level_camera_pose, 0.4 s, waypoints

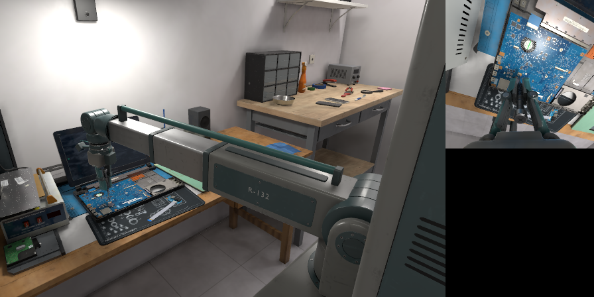R -397 487 852, -5 100 4, 39 -2 92, 10. Base. Camera 576, 0 38 92, 100 -1 0
R401622463495600504539498592010 B500500500

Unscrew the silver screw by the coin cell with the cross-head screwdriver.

R401623463495600503538499592000
